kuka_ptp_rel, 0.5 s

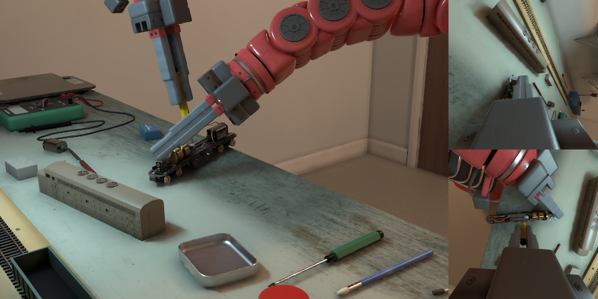R joints 64 32 -34 -7 19 -23 -109, 584 -246 953, -9 22 -97, 97 25 -3, 10. L joints -28 9 -10 15 -47 -13 110, 654 -185 899, 79 -23 -57, 44 -44 78, 0. Torso joints 829. Camera 991 447 1140, -54 -78 -32, -82 58 -3

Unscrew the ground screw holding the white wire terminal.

R: PTP_REL {A1 -0.65, A2 0.42, A3 0.11, A4 -0.44, A5 1.29, A6 0.40, A7 -11.69}
R: GRIP(0.5)
L: PTP_REL {A1 0.01, A2 0.01, A3 0.01, A4 -0.03, A5 0.00, A6 0.02, A7 0.05}
